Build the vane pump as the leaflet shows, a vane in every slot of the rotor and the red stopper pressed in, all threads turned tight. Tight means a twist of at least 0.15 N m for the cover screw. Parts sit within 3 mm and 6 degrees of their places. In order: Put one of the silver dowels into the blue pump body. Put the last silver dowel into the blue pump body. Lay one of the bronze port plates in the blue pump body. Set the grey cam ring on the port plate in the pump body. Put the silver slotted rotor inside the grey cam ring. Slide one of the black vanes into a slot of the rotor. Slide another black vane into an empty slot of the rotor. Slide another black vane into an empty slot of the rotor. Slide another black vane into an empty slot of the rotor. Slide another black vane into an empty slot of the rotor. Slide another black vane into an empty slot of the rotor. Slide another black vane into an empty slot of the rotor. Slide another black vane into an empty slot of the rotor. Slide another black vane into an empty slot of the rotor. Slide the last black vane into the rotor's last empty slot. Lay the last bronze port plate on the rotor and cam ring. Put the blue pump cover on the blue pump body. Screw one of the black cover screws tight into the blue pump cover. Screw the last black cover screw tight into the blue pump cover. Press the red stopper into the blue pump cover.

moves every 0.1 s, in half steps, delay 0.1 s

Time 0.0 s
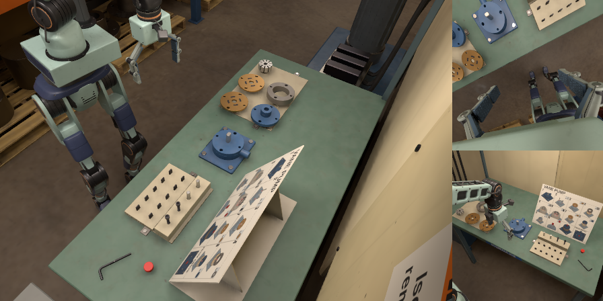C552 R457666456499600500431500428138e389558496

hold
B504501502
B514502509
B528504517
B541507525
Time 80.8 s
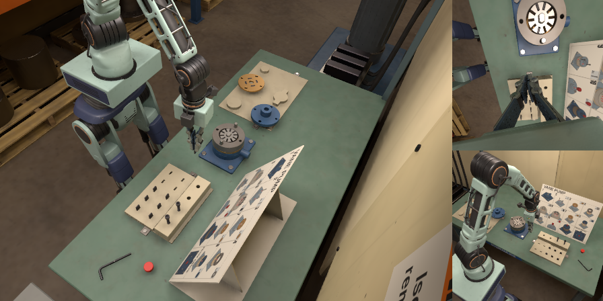C552 R490701415499600501593501463003e443566450

R586468553502484499500
R580480549502486499500
R569492542502488499500
R550512530501492497500
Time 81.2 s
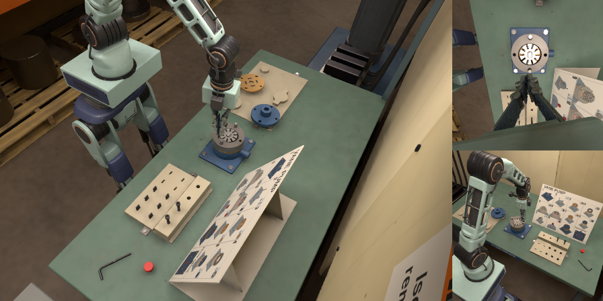C552 R510695427498600501596502474003e450567454

R530526519499494498500
R514528510
R505522502
hold
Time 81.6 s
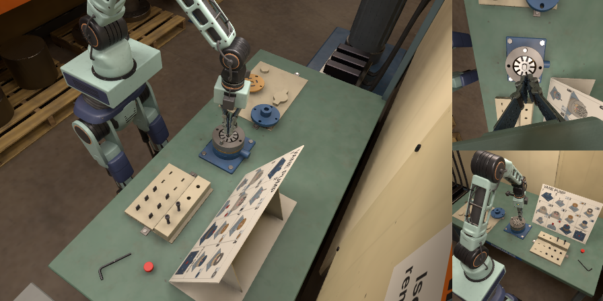C552 R514701430499600500597501476003e455570453

R499504498
hold
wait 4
R496504501
R492510501
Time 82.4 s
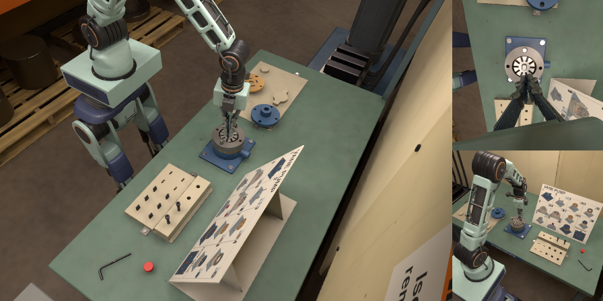C552 R514701429499600500597501476003e455570452

R494516500
R498518501
R500516500
R498512501
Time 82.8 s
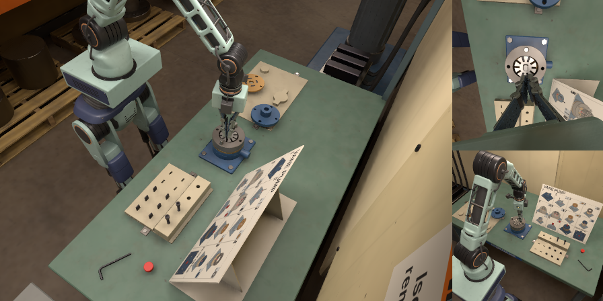C552 R513705430499600500597501476003e456571451

R498506501
hold
hold
R500508500
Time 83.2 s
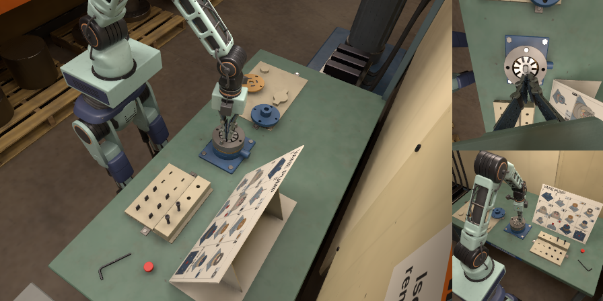C552 R513706430499600500597501476003e457572451

R500514500
R500516500
R500512500
hold
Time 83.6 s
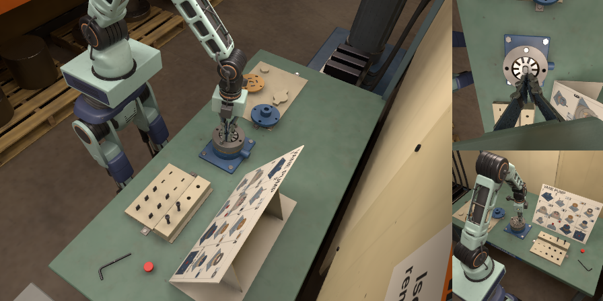C552 R513709430499600500597501476003e458573450

R498502501
hold
hold
R500500500500500500510
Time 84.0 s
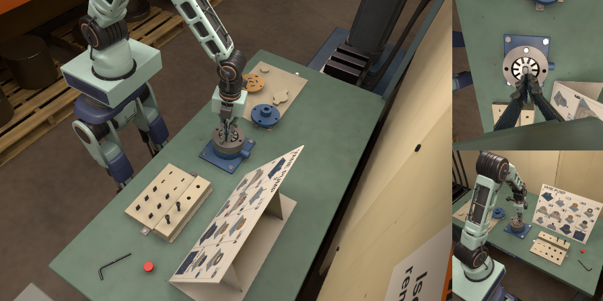C552 R513709430499600500597501476003e458573450

R500500500500500500507
hold
hold
hold
hold
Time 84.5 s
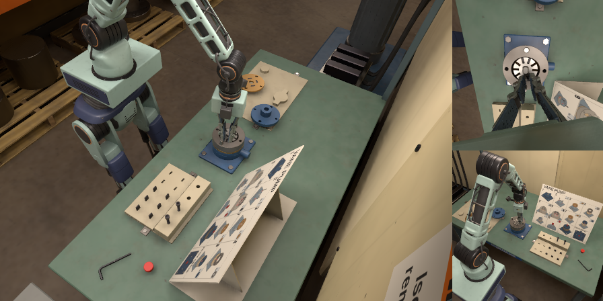C552 R513709430499600500597501476013e458573450

R500488500
R499474498500500500503
R497460497500500500503
R490458491501502502500
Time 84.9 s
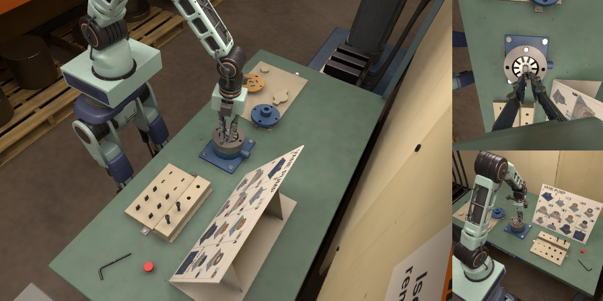C552 R512704429499600500597501476016e455571452

R472466472500506500500
R455480453500510500500
R438494438502512499500
R433506429500512500500
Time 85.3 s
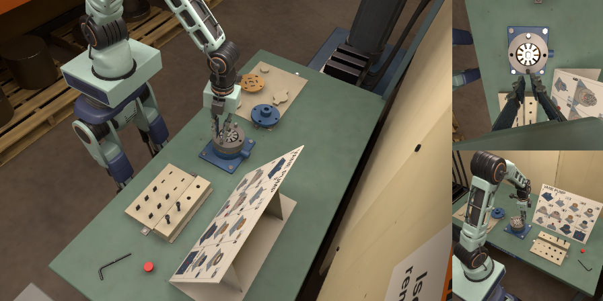C552 R506699422500600500596500471016e450568452

R430516426501514502500
R430518428501514502500
R430520428500514500500
R428520427498514501500
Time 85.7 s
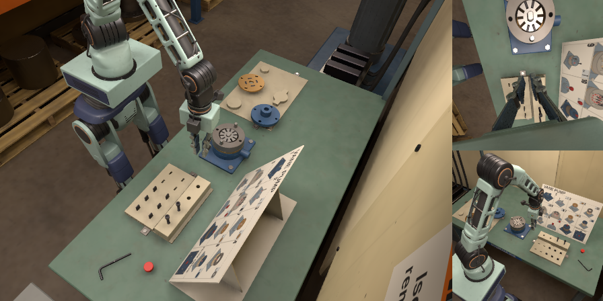C552 R488703405500600501592501460016e443569444

R430522428498514501500
R434526431500514500500
R437532434500512500500
R442536441498512501500
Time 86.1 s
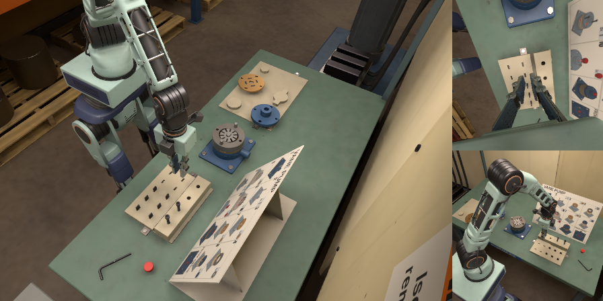C552 R475707391500600502588501452016e440571438

R460538457498508501500
R475538473498504501500
R487532488
R497522497
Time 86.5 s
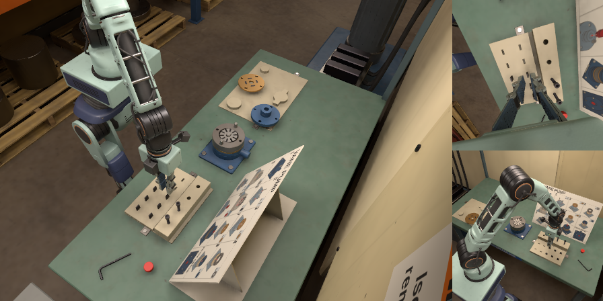C552 R467716383500600501585501448016e438576429

R501510502
hold
hold
R500500500
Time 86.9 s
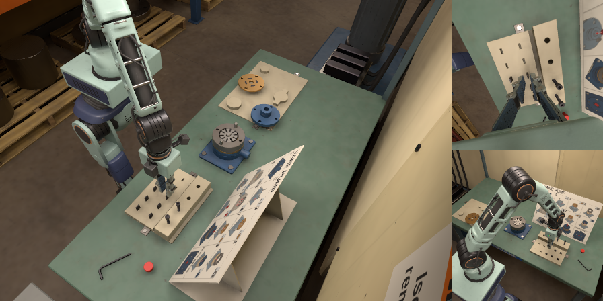C552 R467718383500600501585501448016e439577428

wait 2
R500510500
R500520500
R500526500
R499526498
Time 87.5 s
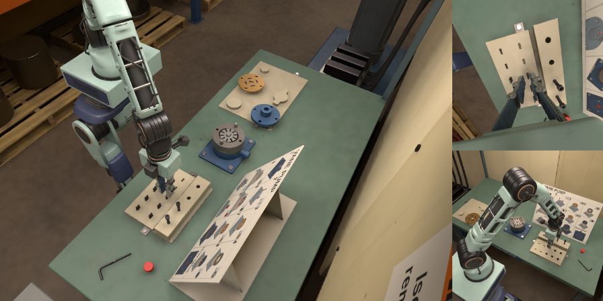C552 R467721383500600501585501448016e440579426

R500516500
hold
hold
R500500500500502500484
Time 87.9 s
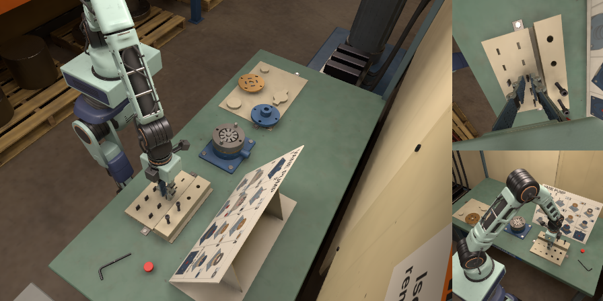C552 R467723383500600501585501448016e441580425

hold
hold
hold
hold
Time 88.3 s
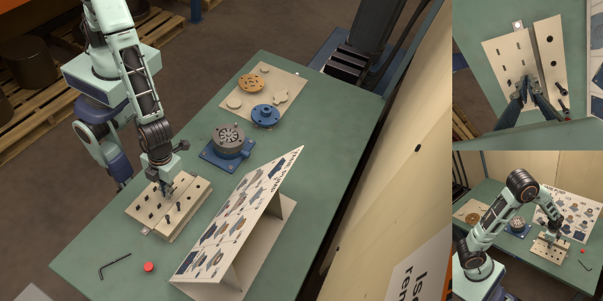C552 R467723383500600501585501447003e441581425

hold
hold
hold
R500486500
R503470503e500482522
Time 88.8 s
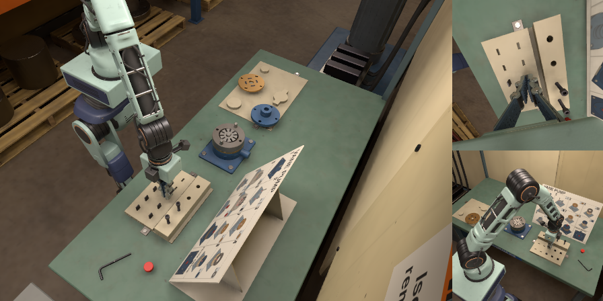C552 R467723383500600501585501447003e441581425

R516452515500508500500
R532444533500516500500
R551446551501526502500
R564452563503532501500
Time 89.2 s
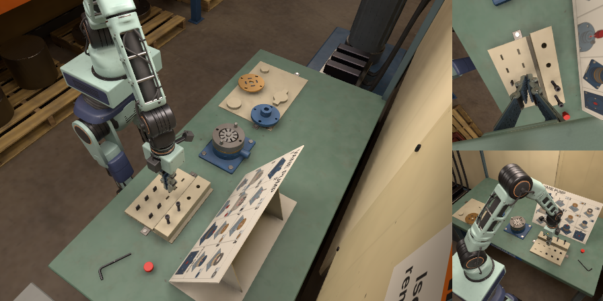C552 R472713388500600500580500440003e442573436

R571460570502536499500
R574464573502536499500
R575464574502538499500
R575466570500538500500
